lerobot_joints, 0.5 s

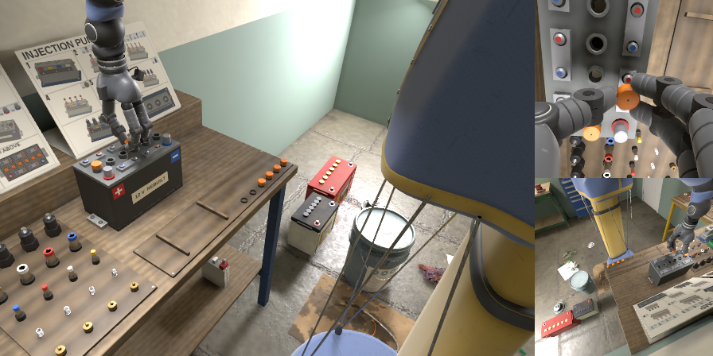R joints 102 5 -124 88 -58 15 -2, 771 104 1047, -6 0 -100, -100 8 6, 11, tips 0 -17 176, 15 16 177, -15 17 178. Torso joints 923. Base. Camera 167 704 1565, 28 -74 -61, -91 -41 9
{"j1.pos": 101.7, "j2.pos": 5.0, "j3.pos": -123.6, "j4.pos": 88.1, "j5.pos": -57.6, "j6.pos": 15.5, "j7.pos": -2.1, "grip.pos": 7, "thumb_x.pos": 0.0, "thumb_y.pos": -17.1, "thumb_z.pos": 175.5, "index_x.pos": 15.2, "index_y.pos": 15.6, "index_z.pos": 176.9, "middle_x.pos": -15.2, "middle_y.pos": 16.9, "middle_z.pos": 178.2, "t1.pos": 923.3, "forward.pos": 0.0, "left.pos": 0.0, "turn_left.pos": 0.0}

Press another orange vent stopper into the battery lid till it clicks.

{"j1.pos": 100.5, "j2.pos": -1.6, "j3.pos": -127.5, "j4.pos": 78.0, "j5.pos": -55.2, "j6.pos": 19.6, "j7.pos": -25.1, "grip.pos": 0, "thumb_x.pos": 0.0, "thumb_y.pos": 3.6, "thumb_z.pos": 165.8, "index_x.pos": 15.2, "index_y.pos": 1.1, "index_z.pos": 170.9, "middle_x.pos": -15.2, "middle_y.pos": -3.6, "middle_z.pos": 169.7, "t1.pos": 923.1, "forward.pos": 0.0, "left.pos": 0.0, "turn_left.pos": 0.0}
